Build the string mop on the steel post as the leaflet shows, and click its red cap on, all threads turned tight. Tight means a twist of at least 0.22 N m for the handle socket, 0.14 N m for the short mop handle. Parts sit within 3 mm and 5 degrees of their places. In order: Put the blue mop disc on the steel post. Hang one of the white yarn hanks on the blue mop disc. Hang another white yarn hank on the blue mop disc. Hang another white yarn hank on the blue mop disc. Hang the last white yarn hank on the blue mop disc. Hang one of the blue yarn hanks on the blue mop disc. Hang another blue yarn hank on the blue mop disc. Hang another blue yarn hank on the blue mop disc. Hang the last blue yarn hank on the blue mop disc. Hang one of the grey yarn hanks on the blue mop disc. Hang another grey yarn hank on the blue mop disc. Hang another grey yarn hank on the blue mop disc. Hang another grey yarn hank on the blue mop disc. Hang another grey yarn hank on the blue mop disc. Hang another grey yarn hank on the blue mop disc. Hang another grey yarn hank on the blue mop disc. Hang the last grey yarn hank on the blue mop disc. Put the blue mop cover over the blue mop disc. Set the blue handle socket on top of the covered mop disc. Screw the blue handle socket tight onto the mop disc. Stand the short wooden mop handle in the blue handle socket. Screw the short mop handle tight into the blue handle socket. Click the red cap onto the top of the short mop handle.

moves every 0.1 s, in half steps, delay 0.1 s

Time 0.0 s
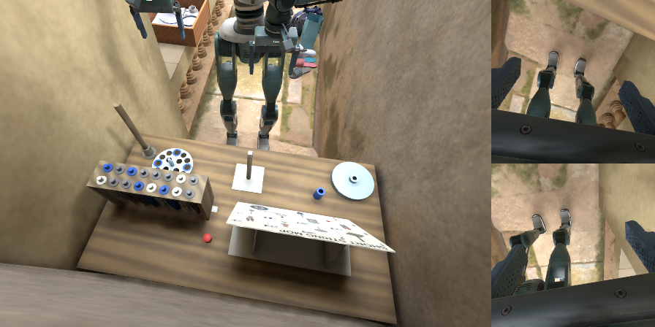C560 R436609426499600500400499501110e410520487 L522619398500600500400500501110e588569433

hold
B502502499
B508506497
B516512495
B525518493
B532524490
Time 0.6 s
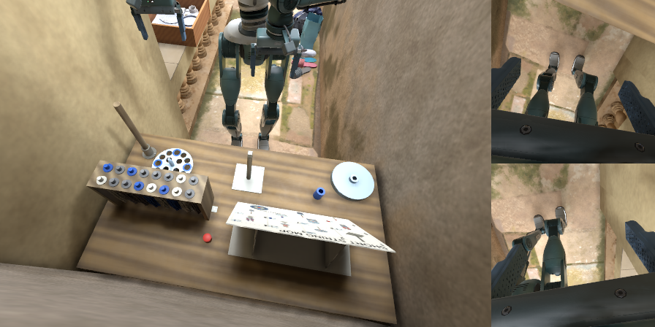C560 R437609424499600499400499502110e412520485 L523618395500600499400500502110e589569430

B538528488
B543532486
B547534485
B549536485
B549536485
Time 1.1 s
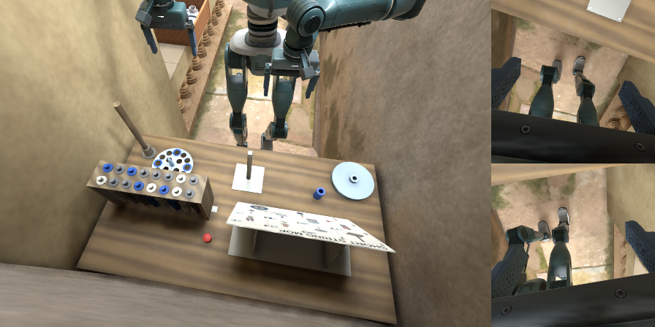C560 R449609404499600499400499507110e425520469 L533619371500600500400500507110e600569406

B548535485
B546533485
B542531486
B537527488
B531523490
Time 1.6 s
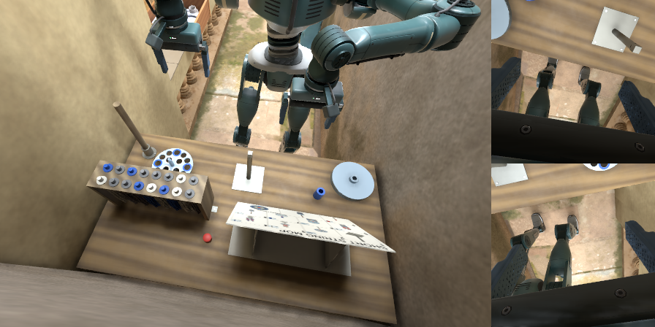C560 R460609382499600500401499512110e439520448 L542619345500600500401500512110e611569376

B524518492
B515512495
B507505498
hold
hold
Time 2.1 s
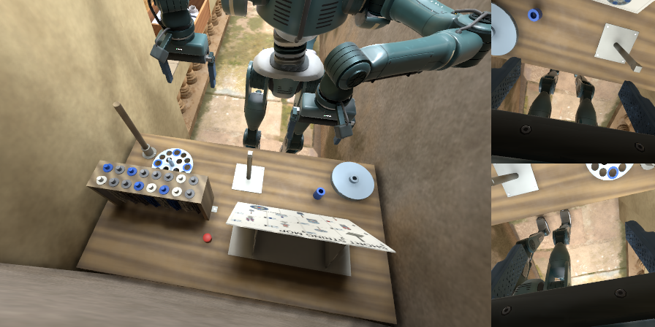C560 R464609374499600500401499514110e446520439 L545619335499600500401499514110e615569362

hold
hold
hold
R493498497496498500500
R475490483488494503500
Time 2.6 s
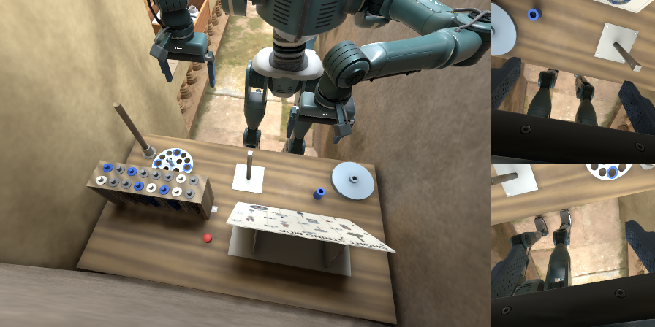C560 R464609375499600500401499514110e446520439 L545619336500600500401500514110e615569363

R448478464474488507500
R419464448458482513500
R393448438445476518500e463522571
R378436436440470524500e458532579
R376426440438464533500
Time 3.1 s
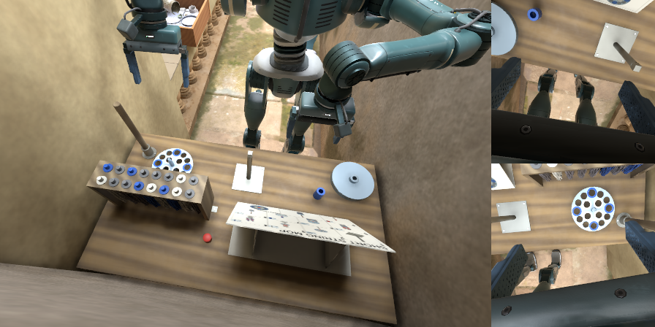C560 R445600363491594466400491500110e439523450 L545619336500600500401500514110e615569362

R380424446438462540500
R394426456442464542500
R415434467447468543500e462562555
R438446473458472541500e468558542
R459460481468476535500e475548528
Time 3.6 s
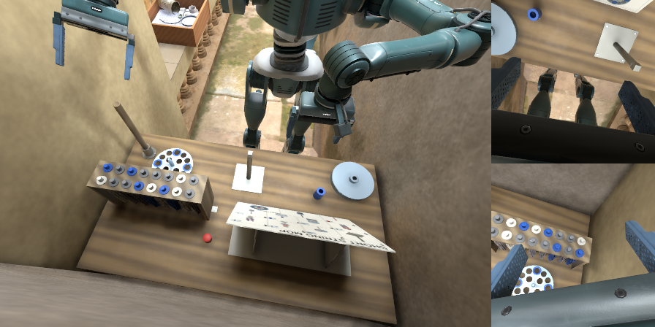C560 R418582352482560422414452483110e428537468 L545619336500600500401500514110e615569362

R475474487478484526500e485532517
R487486494488492515500e493516507
R496494498
hold
R500500500
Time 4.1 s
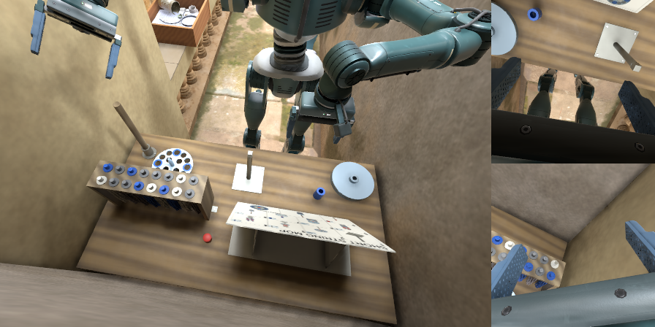C560 R413577350483546413425437482110e424545472 L545619336500600500401500514110e615569362

hold
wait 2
R500500500498500501500
R496496498496498505500
R492490495494494509500
R491486494490490514500e490522506
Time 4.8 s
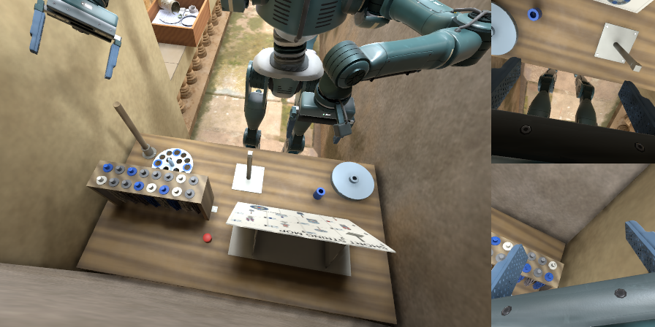C560 R413577349482544412426435482110e424545472 L545619336500600500401500514110e615569362

R490482492484488520500e487532509
R491478489478484526500e485538510
R494476487477480531500e484542508
R502472485474478538500
R510472482471474544500
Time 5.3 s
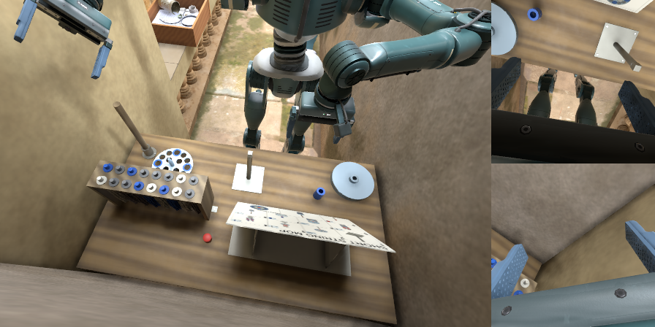C560 R411572347487528405442420484110e421553474 L545619336500600500401500514110e615569362

R523472480466472550500
R538472481463468557500
R561474480462464563500
R578480481459464566500
R601484483455460571500
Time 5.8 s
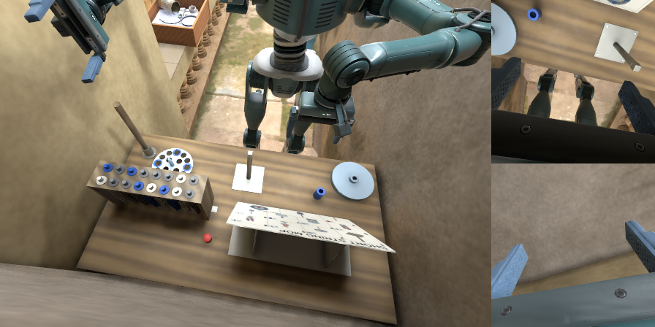C560 R421565342511495401495400505110e416568472 L545619336500600500401500514110e615569362

R623488488451456576500
R642500495449454580500
R658510506444450583500e493546431
R666524517442446587500e496534424
R668538528438444589500e502520418
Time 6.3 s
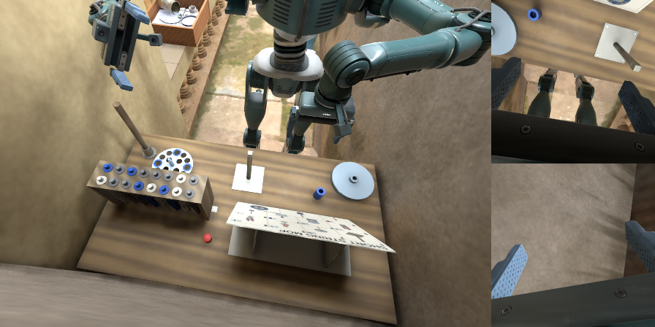C560 R452564340555479419544425549110e413582458 L545619336500600500401500514110e615569362

R661556537437440588500e505506416
R648572545437438588500e512496414
R624584549437436588500e515486417
R596596550440434588500e519476419
R564600544444434586500e524462426
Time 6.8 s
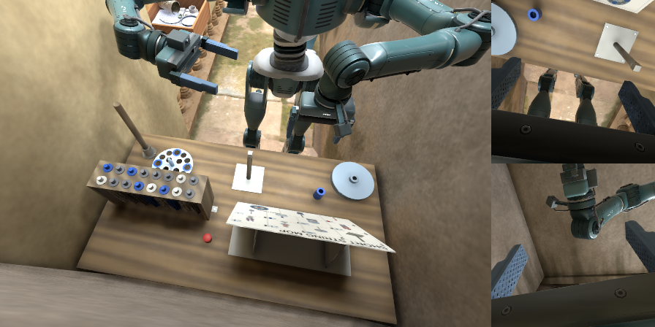C560 R494582350595516472526513596110e415584437 L545619336500600500401500514110e615569362

R534600535450434585500e527456431
R506592525456436583500e528452439
R481578515461440580500e530446447
R460562504467446574500e531442456
R447546496472452571500e529448464
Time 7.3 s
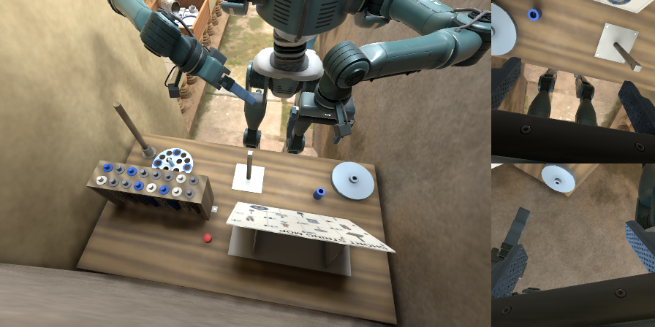C560 R499603357570571501456542579110e421572420 L545619336500600500401500514110e615569362

R441530490478458566500e530450469
R440516488484464560500e529454474
R444504486487470551500e526458481
R451496486489476543500e520466487
R459492488493484533500e516474492
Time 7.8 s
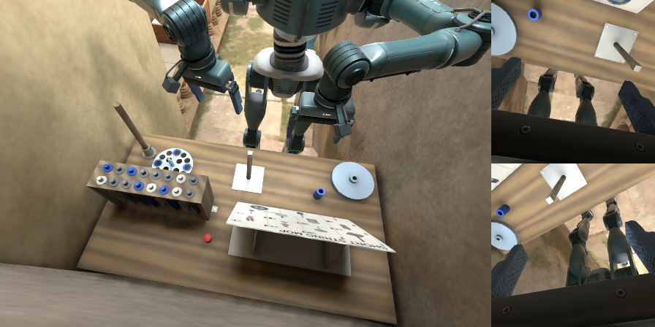C560 R483610354516599502412513546110e428560413 L545619336500600500401500514110e615569362

R471492492495490525500e513480494
R482496495498494515500
hold
R497500499
hold
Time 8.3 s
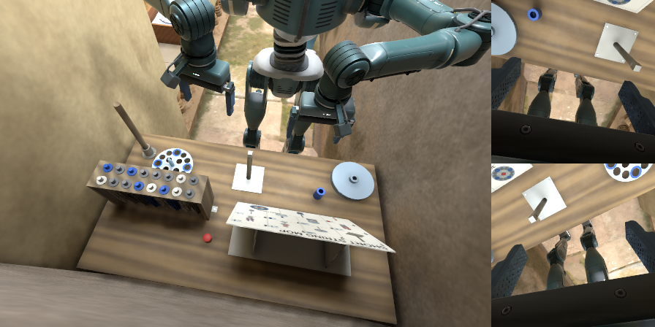C560 R478609353500600500408500540110e431556411 L545619336500600500401500514110e615569362

hold
R491514501500502500460 L498500482
R479532504500504500460 L497500462
R461556506500506500460 L493502438
R449572506500508500460 L493502426
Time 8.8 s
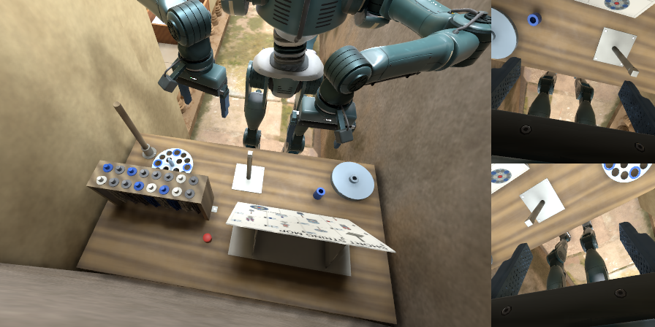C560 R476612353500600500409500541098e430557412 L545619332499600500401499514110e613569362

R443582508499510498460 L494500435
R442584509500510500460 L497500454
R440584510500510500500e477532527 L499500477
R439584508498510501500e482526524 L499500491
R439586508498512501500
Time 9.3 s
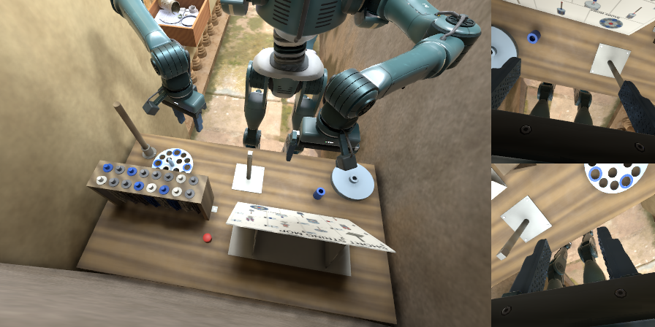C560 R460635355500600500413500549048e423567419 L543619318500600500401500514110e605570361

R439586508500512500500
R440586510500510500500
R441584507500510500500
R442584509500510500500
R439584508498510501500
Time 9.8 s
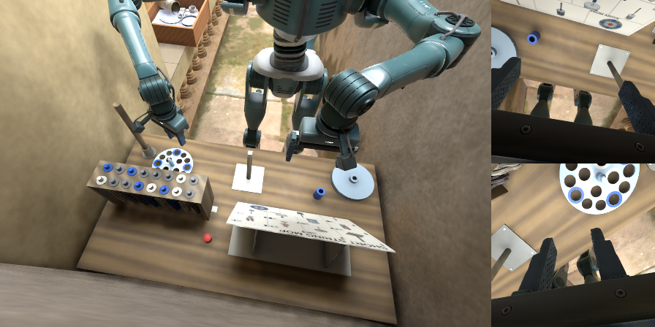C560 R444657358500600500418500557040e419576423 L543619318500600500401500514110e604570361

R439586508498510501500
R443586508498510501500
R454584506500508500500e507528488
R467578504500506500500e510524482
R482562502
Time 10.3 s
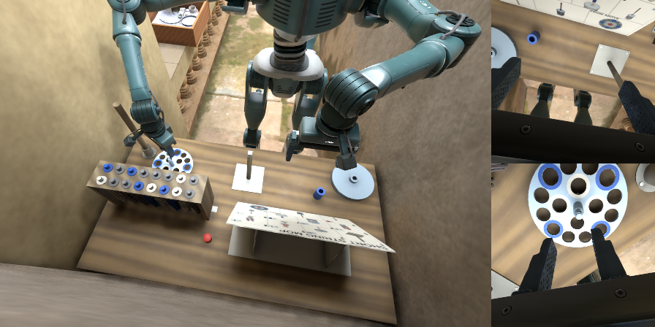C560 R430679360500600500423500564040e419584423 L543619318500600500401500514110e604570361

R494546502498502501500
R500522500
R500508500
hold
R500500500
R500502500
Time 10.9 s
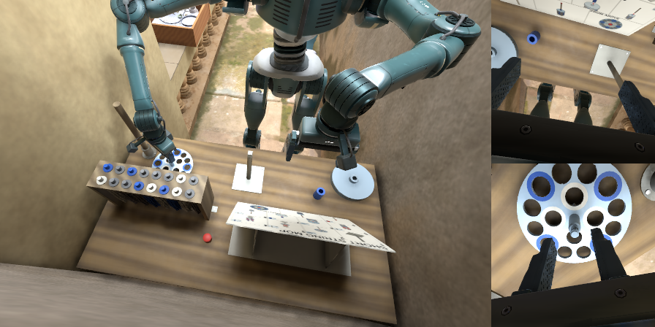C560 R428688360500600500424500565040e421588420 L543619318500600500401500514110e604570361

R498512501
R496526500498500501500
R496536500
R497538499
R500538500
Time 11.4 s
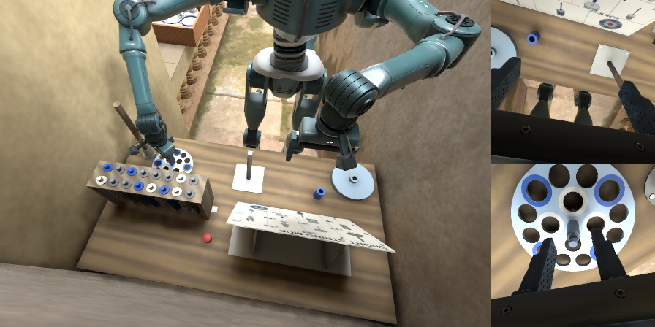C560 R427693360499600499424500565040e422590419 L543619318500600500401500514110e604570361

R500538500
R502536499
R499530498
R500518500
R500506500
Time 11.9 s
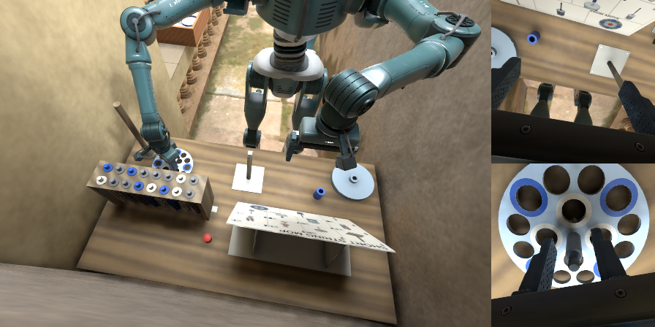C560 R427702360499600499424500565040e424596416 L543619318500600500401500514110e604570361

hold
R500500500500500500460
hold
hold
hold
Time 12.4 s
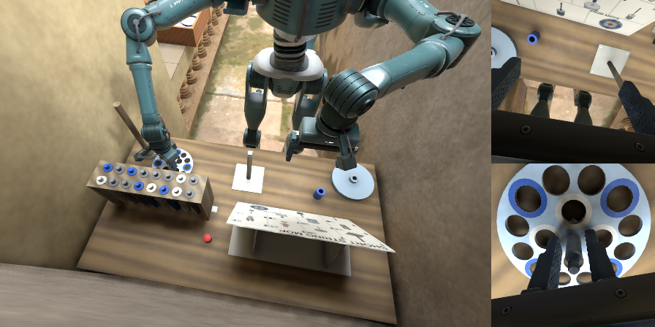C560 R427703360499600499424500565023e425597416 L543619318500600500401500514110e604570361

hold
hold
R500496500
R500480500
R504460500
R516436499
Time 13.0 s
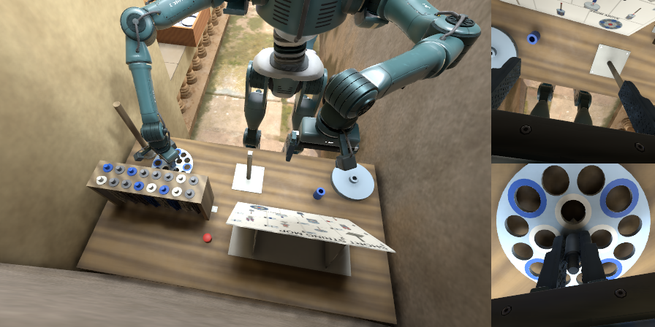C560 R427701360499600499424500565015e424596416 L543619318500600500401500514110e604570361

R531418497
R550416492e489452512
R567424490500500500500e498458497
R581434489
R587438487
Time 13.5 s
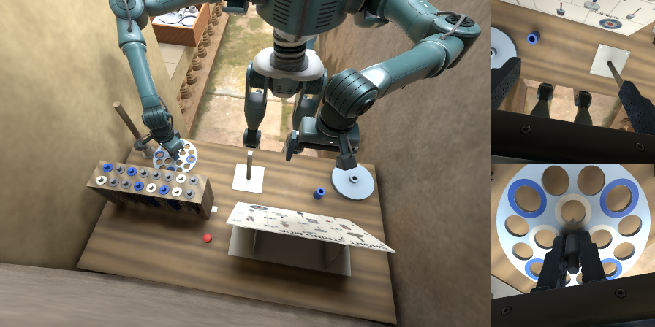C560 R435684359499600498424501565015e421585419 L543619318500600500401500514110e604570361

R588440489
R588440489
R587440487
R587438487
R585440488e528468463
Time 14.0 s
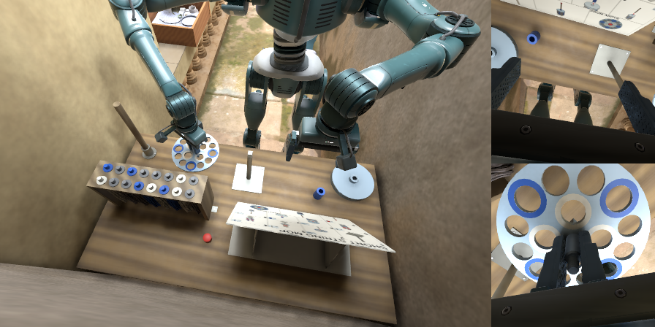C560 R458668356499600498424501565015e424579414 L543619318500600500401500514110e604570361

R587440487
R588440489
R588440489
R588440489500502500500
R585440488
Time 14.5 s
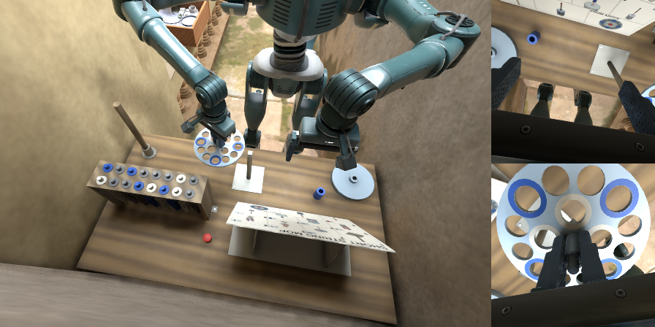C560 R483650352499600498424501565015e433571403 L543619318500600500401500514110e604570361

R582442488
R576448489e549470466
R558460491
R539472494
R519486497
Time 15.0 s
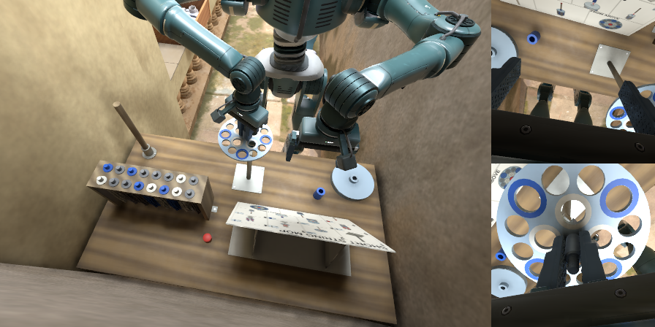C560 R503637349499600498424500566015e445564394 L543619318500600500401500514110e604570361

hold
R500500500
hold
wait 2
R502518499
R502536496
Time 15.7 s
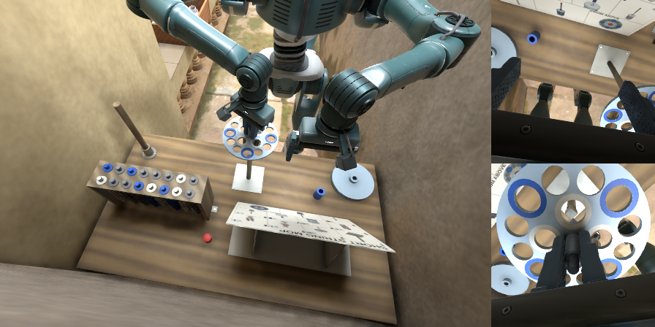C560 R505635349500600498425501566015e446563393 L543619318500600500401500514110e604570361

R502552496
R503558498
R502558499
R500552500
R500542500
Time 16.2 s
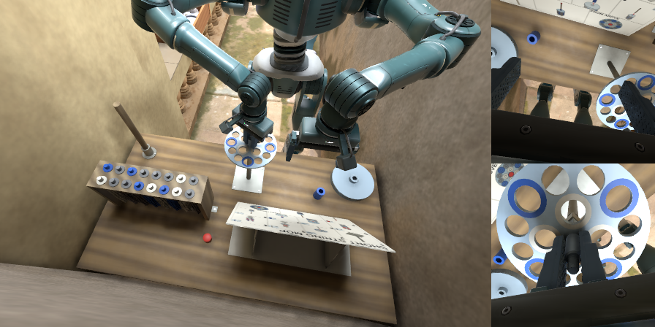C560 R506646348499600499424501566015e448570390 L543619318500600500401500514110e604570361

R500532500
R500526500
R500522500
R500514500e505500497
hold
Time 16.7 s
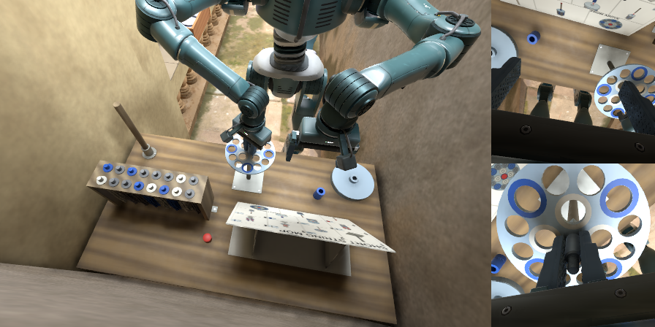C560 R506657348499600498424501566015e449575389 L543619318500600500401500514110e604570361

hold
hold
R500504500500500500514
hold
hold
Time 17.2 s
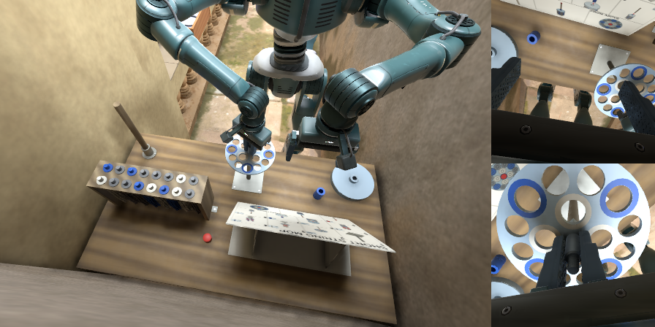C560 R506657348500600498424501566019e449574389 L543619318500600500401500514110e604570361

hold
R501492502 L500498493
R501478502 L497498481
R500458500 L495500466
R500436500 L493500452
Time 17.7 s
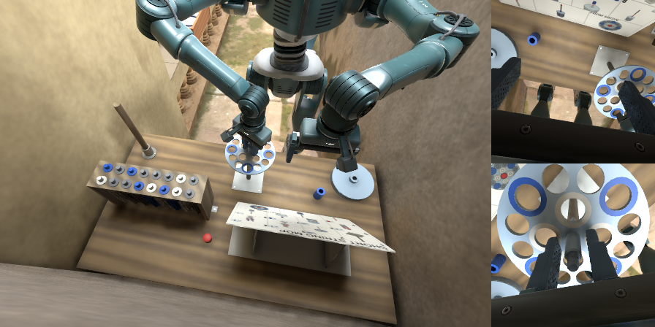C560 R506656348500600498424501566029e449573389 L543619317500600500401500515110e603570361

R500426500 L492500450499498498500
R500424500 L494498461
R500434500503500501500 L497500476
R500452500504500500500 L500500488
R500472500
